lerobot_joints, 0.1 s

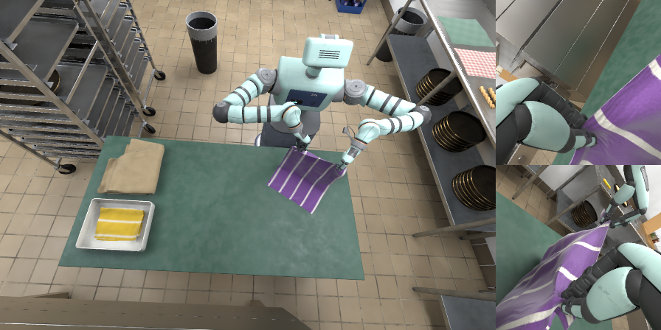R joints 93 58 -56 132 99 -81 56, 403 -23 247, 17 -1 -99, 45 89 7, 0, tips 10 32 105, 17 40 105, 3 42 106. L joints 89 82 -60 131 85 -68 73, 489 152 259, 21 -10 -97, -87 44 -24, 0, tips 12 -33 106, 18 -41 105, 5 -41 107. Torso joints 203. Base. Camera 955 -280 1147, -43 2 -90, -9 99 7
{"right_j1.pos": 92.8, "right_j2.pos": 57.9, "right_j3.pos": -55.5, "right_j4.pos": 131.6, "right_j5.pos": 99.1, "right_j6.pos": -81.0, "right_j7.pos": 56.1, "right_grip.pos": 0, "right_thumb_x.pos": 10.5, "right_thumb_y.pos": 31.5, "right_thumb_z.pos": 104.7, "right_index_x.pos": 17.3, "right_index_y.pos": 39.7, "right_index_z.pos": 104.7, "right_middle_x.pos": 2.8, "right_middle_y.pos": 42.0, "right_middle_z.pos": 105.7, "left_j1.pos": 88.8, "left_j2.pos": 82.2, "left_j3.pos": -59.9, "left_j4.pos": 130.9, "left_j5.pos": 85.4, "left_j6.pos": -68.0, "left_j7.pos": 72.9, "left_grip.pos": 0, "left_thumb_x.pos": 12.5, "left_thumb_y.pos": -32.8, "left_thumb_z.pos": 105.6, "left_index_x.pos": 18.0, "left_index_y.pos": -40.8, "left_index_z.pos": 105.1, "left_middle_x.pos": 4.7, "left_middle_y.pos": -40.9, "left_middle_z.pos": 106.9, "t1.pos": 203.4, "forward.pos": 0.0, "left.pos": 0.0, "turn_left.pos": 0.0}

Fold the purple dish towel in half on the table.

{"right_j1.pos": 92.2, "right_j2.pos": 56.8, "right_j3.pos": -56.6, "right_j4.pos": 133.4, "right_j5.pos": 97.1, "right_j6.pos": -80.8, "right_j7.pos": 59.2, "right_grip.pos": 0, "right_thumb_x.pos": 14.8, "right_thumb_y.pos": 52.2, "right_thumb_z.pos": 96.6, "right_index_x.pos": 15.4, "right_index_y.pos": 26.9, "right_index_z.pos": 98.8, "right_middle_x.pos": 3.9, "right_middle_y.pos": 35.1, "right_middle_z.pos": 101.9, "left_j1.pos": 87.8, "left_j2.pos": 83.5, "left_j3.pos": -60.5, "left_j4.pos": 132.3, "left_j5.pos": 86.5, "left_j6.pos": -68.1, "left_j7.pos": 72.7, "left_grip.pos": 0, "left_thumb_x.pos": 14.7, "left_thumb_y.pos": -55.9, "left_thumb_z.pos": 96.0, "left_index_x.pos": 15.6, "left_index_y.pos": -26.8, "left_index_z.pos": 98.4, "left_middle_x.pos": 4.3, "left_middle_y.pos": -31.4, "left_middle_z.pos": 101.8, "t1.pos": 203.4, "forward.pos": 0.0, "left.pos": 0.2, "turn_left.pos": 0.0}
